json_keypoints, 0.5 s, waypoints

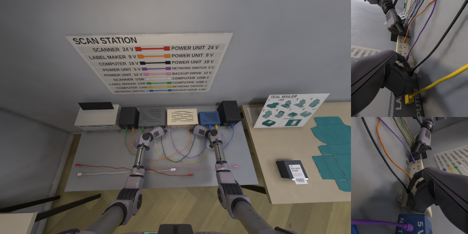R 511 -161 38, 58 7 -81, 11 98 16, 0, tips 14 43 109, 22 63 109, 5 45 62, -12 43 56, -28 41 50. L 508 116 35, 64 -2 -77, -17 97 -17, 0, tips 15 -41 108, 22 -62 110, 5 -46 62, -12 -43 55, -28 -41 51. Base. Head 0 66. Camera 219 0 934, 41 0 -91, 0 -100 0
{"right": {"points": [441.5, -169.6, 134.9, 510.2, -171.1, 36.0, 512.4, -151.5, 39.2], "thumb": [13.9, 43.2, 108.6], "index": [22.4, 63.5, 109.3], "middle": [5.0, 45.3, 62.2], "ring": [-11.8, 42.8, 55.7], "little": [-28.0, 41.1, 49.9]}, "left": {"points": [431.1, 118.5, 127.5, 505.9, 125.8, 33.4, 509.3, 106.4, 36.8], "thumb": [14.7, -41.5, 108.0], "index": [22.2, -62.0, 109.9], "middle": [5.0, -45.6, 62.2], "ring": [-11.8, -42.8, 55.5], "little": [-27.9, -40.9, 50.8]}, "base": [0.0, 0.0, 0.000], "head": [-0.002, 1.152]}

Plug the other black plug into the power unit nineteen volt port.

{"right": {"points": [447.1, -169.3, 135.8, 515.7, -171.0, 36.8, 517.9, -151.0, 40.1], "thumb": [17.8, 54.6, 101.3], "index": [21.4, 52.6, 103.4], "middle": [5.0, 45.1, 61.5], "ring": [-11.9, 42.8, 55.7], "little": [-27.7, 41.1, 49.9]}, "left": {"points": [435.4, 118.6, 129.9, 510.3, 125.8, 35.8, 513.8, 106.5, 39.3], "thumb": [20.9, -65.0, 89.5], "index": [20.2, -39.5, 94.4], "middle": [5.0, -45.6, 62.3], "ring": [-11.9, -42.7, 55.5]}}
